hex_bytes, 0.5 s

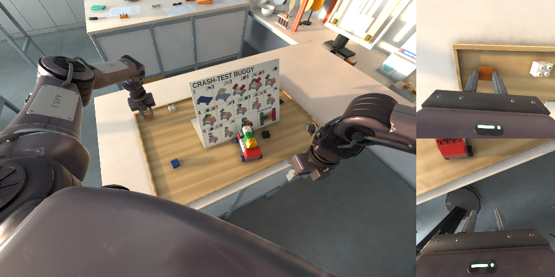R 289 513 201, 0 100 0, 99 0 16, 42. L -310 646 578, 1 100 1, 94 -1 35, 31. Base. Head 24 56. Camera 681, 0 83 56, 100 0 0

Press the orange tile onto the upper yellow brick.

8008008008008008009F24FA97B49A8057EF84AD4A800800800800800
